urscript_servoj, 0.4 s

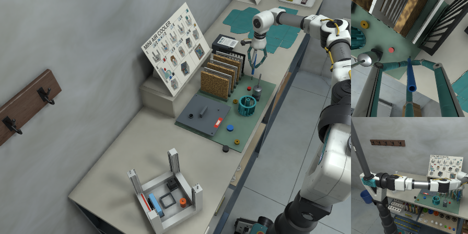R joints 75 78 -93 51 -81 73 -120, 448 -712 112, 0 0 -100, 4 -100 0, 9, tips 0 -11 198, 10 5 199, -10 5 199. Torso joints 493. Base. Camera 160 542 1217, 36 -52 -78, -87 -49 -7
servoj([1.3093, 1.3655, -1.6312, 0.8968, -1.4173, 1.2798, -2.0995])
rq_move(241)
set_thumb([0.000, -0.011, 0.198])
set_index([0.010, 0.005, 0.199])
set_middle([-0.010, 0.005, 0.199])
set_torso([0.493])
set_base([0.000, 0.000, 0.0000])

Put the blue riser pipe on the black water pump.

servoj([1.3907, 1.4228, -1.5900, 1.1266, -1.5168, 1.3754, -1.9122])
rq_move(255)
set_thumb([0.000, -0.006, 0.196])
set_index([-0.001, 0.000, 0.195])
set_middle([0.002, 0.001, 0.196])
